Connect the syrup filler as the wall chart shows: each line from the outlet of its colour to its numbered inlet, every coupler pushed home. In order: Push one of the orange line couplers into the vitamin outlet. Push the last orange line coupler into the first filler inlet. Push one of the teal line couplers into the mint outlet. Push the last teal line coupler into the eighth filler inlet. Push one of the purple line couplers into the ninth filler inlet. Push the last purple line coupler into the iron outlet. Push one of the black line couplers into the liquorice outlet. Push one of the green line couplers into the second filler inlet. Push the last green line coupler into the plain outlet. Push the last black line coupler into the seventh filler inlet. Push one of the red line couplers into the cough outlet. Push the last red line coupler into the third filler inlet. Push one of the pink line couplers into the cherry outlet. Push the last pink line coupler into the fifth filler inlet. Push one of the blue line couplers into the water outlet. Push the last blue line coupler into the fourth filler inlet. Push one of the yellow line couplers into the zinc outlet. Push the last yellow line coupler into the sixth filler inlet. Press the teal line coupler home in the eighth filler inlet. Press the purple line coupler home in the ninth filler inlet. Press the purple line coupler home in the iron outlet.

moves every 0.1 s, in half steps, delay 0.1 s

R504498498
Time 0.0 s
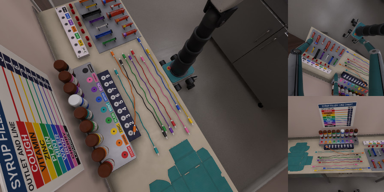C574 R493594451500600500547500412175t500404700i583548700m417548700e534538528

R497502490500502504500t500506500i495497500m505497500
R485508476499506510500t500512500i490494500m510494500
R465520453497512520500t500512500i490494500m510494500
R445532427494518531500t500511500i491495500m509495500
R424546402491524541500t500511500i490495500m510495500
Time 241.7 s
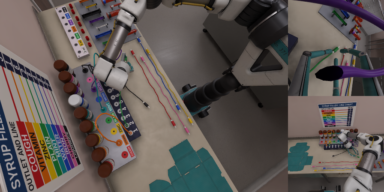C574 R483684356504570571588464531032t500477700i520511700m480511700e514592376

hold
R504498507
R504500516498502501500
R504506529
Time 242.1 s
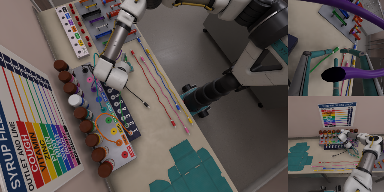C574 R483684356503570571588464531032t500477700i520511700m480511700e514592376

R505512538497504499500
R505522538
R505528534497502499500
R502530521498502501500
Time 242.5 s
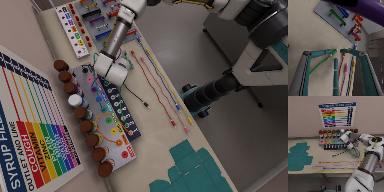C574 R483687361505571570589465530032t500477700i520511700m480511700e515592381

R504530512
R503524505
R503518501
hold
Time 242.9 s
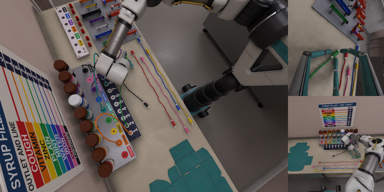C574 R483691364505571570589465529031t500479699i520511700m481511699e515595382

R504510500
Rt500503501i495497500m503497501
hold
Rt500503501i495497500m503496501
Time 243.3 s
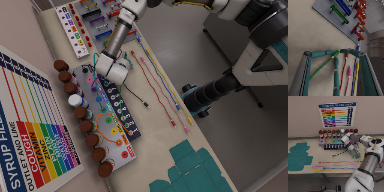C574 R483692363505571570589466529022t500485699i516509700m486511699e515595382

Rt500503501i495497500m503496500
Rt500503501i495497500m504495500
Rt500498501i495497500m499498500
Ri495497500
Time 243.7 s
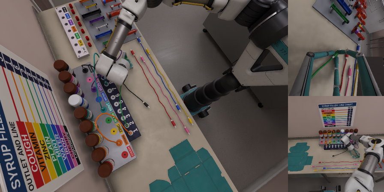C574 R483692363505571570589466529014t500487699i511506700m488509700e515595382

Rt500503499i495497498m505495498
Rt500508498i490495496m510492496
Rt500507498
R504500500t500507498i489494495
R504496500t500508498i487492495m511491496
R504488498t500509497i486492494m512490495
R503478494t500510496i486492494m514490494
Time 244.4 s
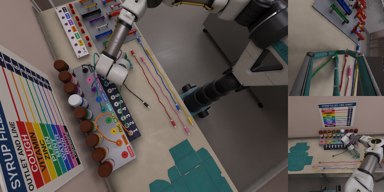C574 R483692363505571570589465529012t500488699i510506699m489509699e515595382

R502466492t500512496m515489494
R502456487i491495497
R502452487t500509497i495497499m512489495
R503458489
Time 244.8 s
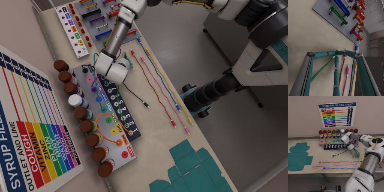C574 R483688363505571570589465529008t500489699i506503697m489509700e515593382

R502468492
Rm512488494
hold
hold
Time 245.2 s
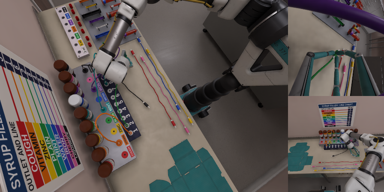C574 R483683361505572570589465529009t500489699i506503698m489509700e515591383

hold
R507484501
R514470504496502505500i495498499m511487494
R533446510489504513500
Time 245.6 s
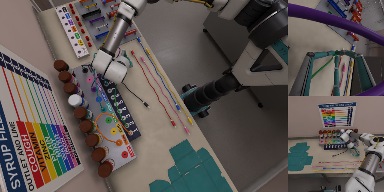C574 R484682361505572570589465529009t500489699i506503698m489509700e515591383

R553428514479510525500
R573416501465516537500
R585418477453524548500t500511496m513486493e554460625
R581436436441530555500i489494495m515490494e550474605
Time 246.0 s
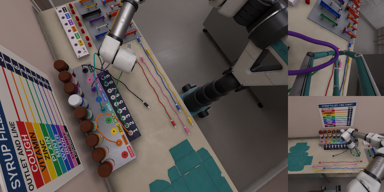C574 R492671361496582557595486527009t500489699i506503698m489508700e521584400

R568456395430538556500t500513496i487493494m517489493e539486572
R543476352422542553500t500513495m518488492e520500537
R517486321416546550500i487493494e505504509
R494492299412546543500
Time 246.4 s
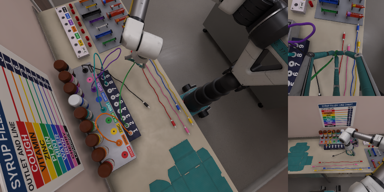C574 R499667340477594525597522505008t500489698i505503698m489509700e525582408

R479496289408546536500
R467498291410542528500
R457500298416536521500
R445506314428530514500e474534444
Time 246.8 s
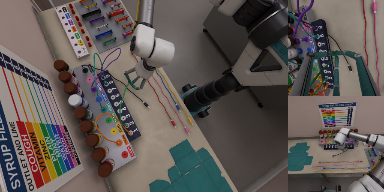C574 R493667305462592488589533469008t500489698i505503698m489509700e521585401

R432510332441522509500e474536435
R421512363460514506500e476530434
R416514391475508504500e478526434
R413514415e481520440
